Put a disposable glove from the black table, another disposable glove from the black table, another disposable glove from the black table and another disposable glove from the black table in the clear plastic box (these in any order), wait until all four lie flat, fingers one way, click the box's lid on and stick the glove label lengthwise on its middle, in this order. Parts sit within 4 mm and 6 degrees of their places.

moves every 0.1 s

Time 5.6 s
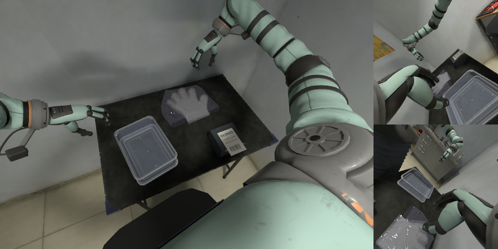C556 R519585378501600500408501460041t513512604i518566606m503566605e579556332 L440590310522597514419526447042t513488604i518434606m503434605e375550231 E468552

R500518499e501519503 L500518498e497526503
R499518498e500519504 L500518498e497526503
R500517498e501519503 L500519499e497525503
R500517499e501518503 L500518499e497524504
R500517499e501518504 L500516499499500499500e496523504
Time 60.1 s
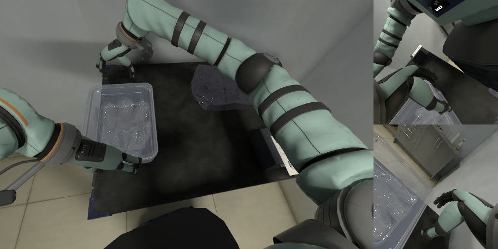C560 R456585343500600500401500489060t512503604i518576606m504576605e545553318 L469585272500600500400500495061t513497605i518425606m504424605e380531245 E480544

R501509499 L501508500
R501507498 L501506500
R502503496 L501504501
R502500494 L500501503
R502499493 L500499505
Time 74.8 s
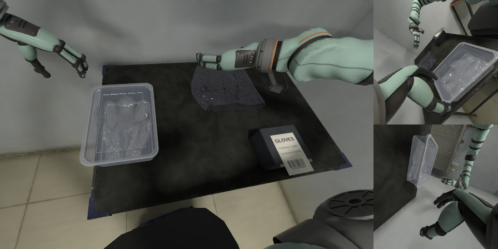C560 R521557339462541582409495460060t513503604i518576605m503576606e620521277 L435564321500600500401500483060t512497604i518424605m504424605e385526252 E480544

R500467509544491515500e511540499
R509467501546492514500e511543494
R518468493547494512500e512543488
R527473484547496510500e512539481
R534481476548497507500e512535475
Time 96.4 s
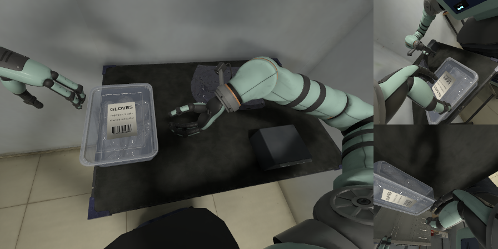C560 R499574299401502486507591458018t513524604i518554605m503554605e609561293 L440563299500600501401501489060t512497605i518425605m504425605e377523238 E480544

hold
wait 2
L500499499
hold
L500499500
hold
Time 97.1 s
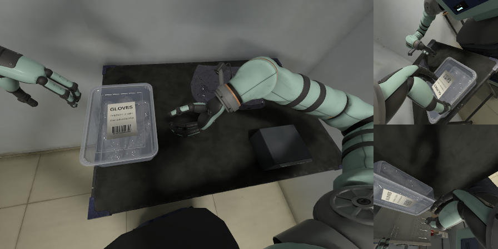C560 R499574299401502486507591458018t513524604i518554605m503554605e609561293 L439563300500600500401500489060t512497605i518425605m504425605e377523238 E480544

hold
L500499499
hold
hold
hold
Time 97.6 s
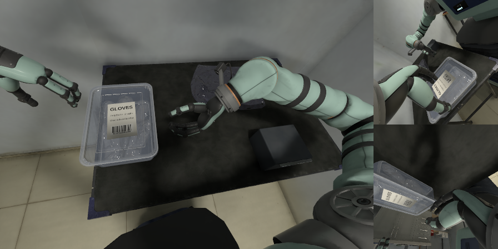C560 R499574299401502486507591458018t513524604i518554605m503554605e609561293 L439563300500600500401500489060t512497605i518425605m504425605e377523238 E480544

hold
hold
hold
hold
hold
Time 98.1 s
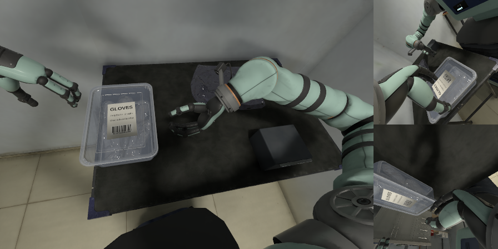C560 R499574299401502486507591458018t513524604i518554605m503554605e609561293 L439563300500600500401500489060t512497605i518425605m504425605e377523238 E480544

hold
hold
hold
hold
hold
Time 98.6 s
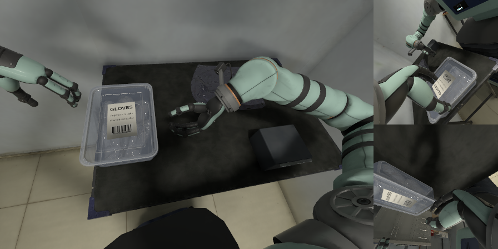C560 R499574299401502486507591458018t513524604i518554605m503554605e609561293 L439563300500600500401500489060t512497605i518425605m504425605e377523238 E480544

done
